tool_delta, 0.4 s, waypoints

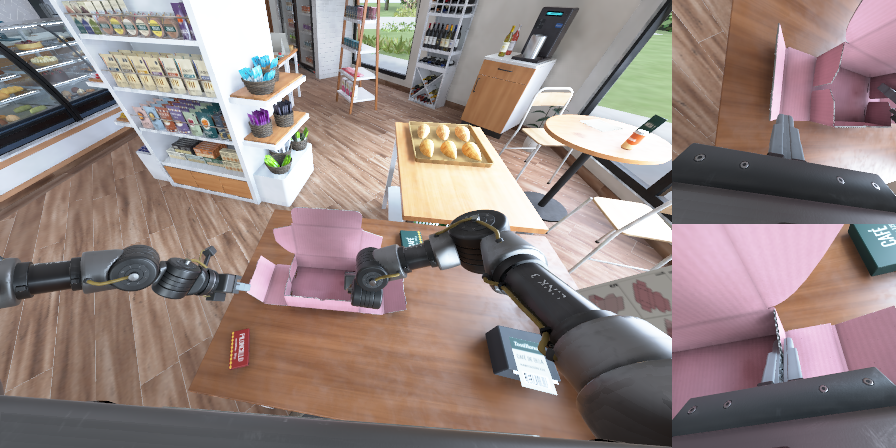R 85 689 402, 4 73 68, 100 0 -5, 2. L -279 638 328, 41 85 32, 91 -37 -20, 0. Base. Camera 735, 0 73 68, 100 0 0

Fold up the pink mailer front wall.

R495499507501500500498 L561431532498513506501 B500500500
